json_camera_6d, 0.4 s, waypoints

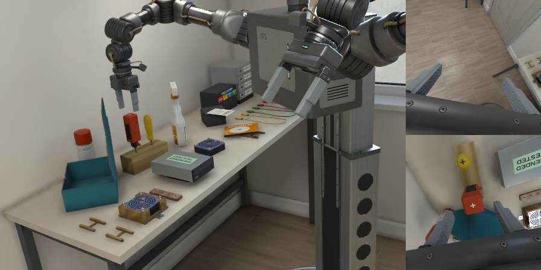R -280 -107 1718, 11 93 35, 75 16 -64, 72. L 154 -61 861, -51 86 5, -37 -27 89, 110. Base. Camera 1520, -10 -93 -35
{"right": {"position": [-0.280, -0.107, 1.718], "rotation": [0.647, -0.335, 0.685, 0.755, 0.157, -0.637], "gripper": 0.072}, "left": {"position": [0.154, -0.061, 0.861], "rotation": [-0.774, -0.433, -0.461, -0.374, -0.275, 0.886], "gripper": 0.110}, "base": [0.000, 0.000, 0.000]}

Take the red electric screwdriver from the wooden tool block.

{"right": {"position": [-0.271, -0.019, 1.753], "rotation": [0.648, -0.335, 0.684, 0.754, 0.158, -0.637], "gripper": 0.064}, "left": {"position": [0.154, -0.061, 0.861], "rotation": [-0.775, -0.433, -0.461, -0.374, -0.274, 0.886], "gripper": 0.110}, "base": [0.000, 0.000, 0.000]}
